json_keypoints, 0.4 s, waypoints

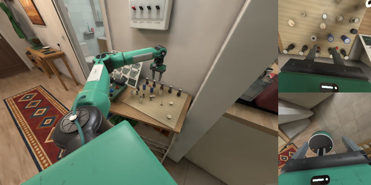R 551 -186 250, 0 0 -100, 0 -100 0, 110. L 620 494 164, 0 -1 -100, -25 97 -1, 49. Base. Head 52 40. Camera 108 68 564, 47 60 -64, 79 -62 0
{"right": {"points": [551.2, -186.0, 370.1, 551.0, -121.2, 250.0, 551.1, -251.2, 250.2]}, "left": {"points": [619.2, 495.0, 284.4, 611.3, 527.6, 164.2, 628.2, 461.1, 164.7]}, "base": [0.0, 0.0, 0.000], "head": [0.906, 0.697]}

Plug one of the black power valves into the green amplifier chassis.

{"right": {"points": [551.2, -186.5, 369.9, 550.9, -121.5, 249.9, 551.0, -251.5, 249.9]}, "left": {"points": [628.6, 511.9, 273.1, 604.5, 534.9, 152.8, 653.8, 487.3, 153.3]}}
